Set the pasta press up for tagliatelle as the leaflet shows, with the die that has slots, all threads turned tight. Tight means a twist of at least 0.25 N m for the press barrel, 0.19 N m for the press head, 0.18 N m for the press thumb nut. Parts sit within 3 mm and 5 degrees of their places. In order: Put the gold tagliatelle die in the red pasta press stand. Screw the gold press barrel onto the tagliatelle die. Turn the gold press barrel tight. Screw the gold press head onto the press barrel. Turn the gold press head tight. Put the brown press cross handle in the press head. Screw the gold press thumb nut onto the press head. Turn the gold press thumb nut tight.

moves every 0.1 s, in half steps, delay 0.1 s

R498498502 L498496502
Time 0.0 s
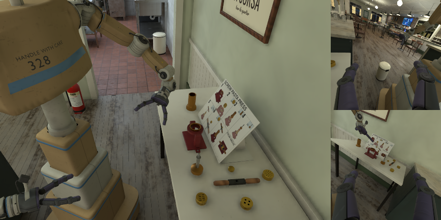C537 R423657355586516548551466421126t500426646i500574647e323603336 L484655449463518409411467530126t500575646i500426647e467595518

R498496502
hold
Re496506498 Le501504508
Re494510498 Le503508516
Re492512497 Le503510518
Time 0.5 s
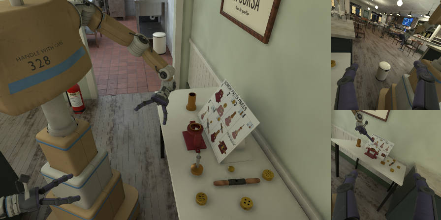C537 R423656355586516548551466421126t500426646i500574647e323604336 L484655449463518409410467530126t500575646i500426647e467595519

Re490514497 L498494502e503512520
Re490516497 Le501514522
Re488516497 Le500516524
Re488518495 Le498520526
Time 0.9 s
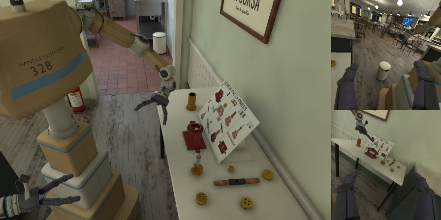C537 R423656355586516548551466421126t500426646i500574647e320607336 L484655449463518409410467530126t500575646i500426647e467598525

Re486520495 Le498524526
Re486522495 Le498526526
Re486524495 Le496528526
Re486524495 Le496528524
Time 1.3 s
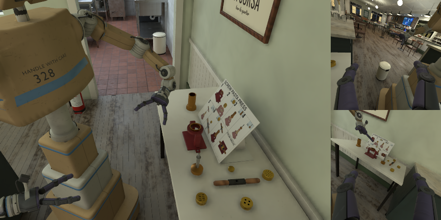C537 R423657355586517548551466421126t500426646i500574647e317611335 L484655449463518409410467530126t500575646i500426647e466603531

Re488524495 Le497530522
R500496500e488524495 Le497530520
Re490524495 Le497530520
Re490524495 Le497530518
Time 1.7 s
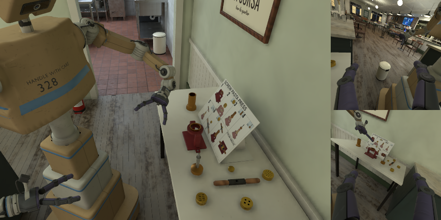C537 R424656355586517548551466421126t500426646i500574647e314616334 L484655449463518409410467530126t500575646i500426647e465609537

Re490524495 Le497530516
Re490524495 Le497530514
Re490524495 Le497530514
Re492524495 Le499530514
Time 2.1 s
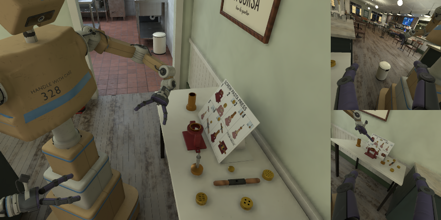C537 R424656355586517548551466421126t500426646i500574647e312621333 L484655449463518409410467530126t500575646i500426647e464616541

Re492526495 Le499530512
Re492526497 Le499530512
Re494524498 Le499530510
R498498502e494522498 L498498500e499526508
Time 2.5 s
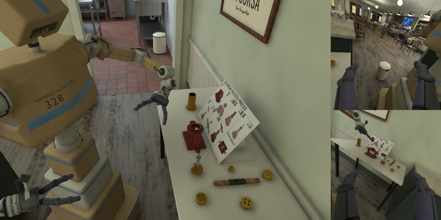C537 R424656355586517548551466421126t500426646i500574647e310626332 L484655449463518409410467530126t500575646i500426647e464622544

Re496518498 Le502522506
Re498516498 Le500518504
Re498512498 L498498502e500514502
Le500510502
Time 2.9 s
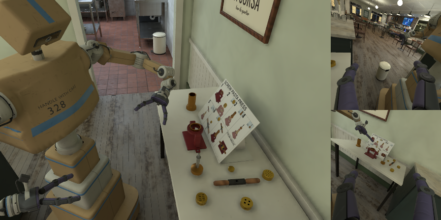C537 R424656355586516548551466421126t500426646i500574647e308630331 L484655449463518409410467530126t500575646i500426647e463627546

R498500502
hold
R498498500
L498500500
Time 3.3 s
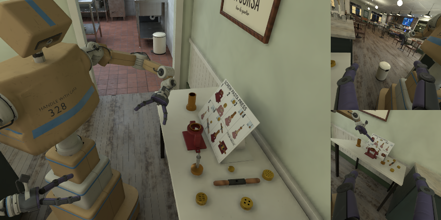C537 R424657355586516548551466421126t500426646i500574647e308631331 L484655449463518409411467530126t500575646i500426647e463628546

hold
hold
hold
B502502503
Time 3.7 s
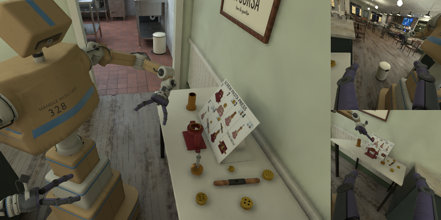C537 R424656355586516548551466421126t500426646i500574647e308631331 L484655449463518409411467530126t500575646i500426647e463628546

B506507513
B512513528
B518520542
B523527552
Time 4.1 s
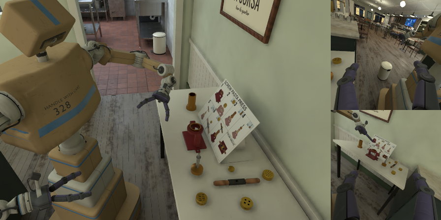C537 R433657360583516554555466424126t500426646i500574647e317631330 L488655458468518407409467525126t500575646i500426647e463628552

B526531561
B529534568
B530536571
B530536570
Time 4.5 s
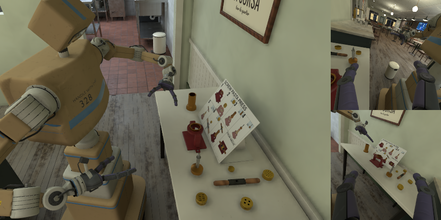C537 R465657382571516568569466436126t500426646i500574647e354631330 L500655488487518403406467507126t500575646i500426647e456628574

B529535568
B525531561
B522526551
B518520540
